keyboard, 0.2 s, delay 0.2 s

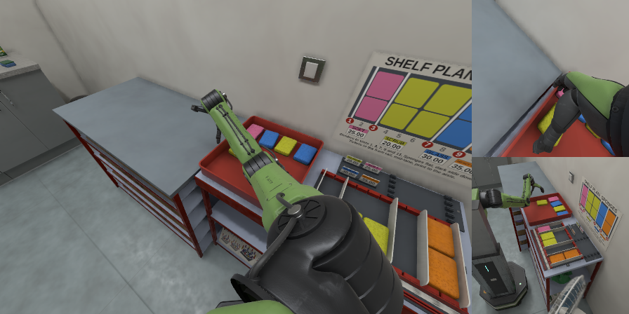R -50 518 654, 1 100 -8, 35 7 93, 96, tips 15 -21 118, 21 115 118, 3 116 120, -13 116 116. Base. Head -49 46. Camera 617, 0 72 70, 100 0 0

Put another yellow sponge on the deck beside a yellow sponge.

> d16 r2 s1 i1 e4 thumb 0 3 2 index -1 -3 1 middle 1 -2 0 ring 0 -2 2
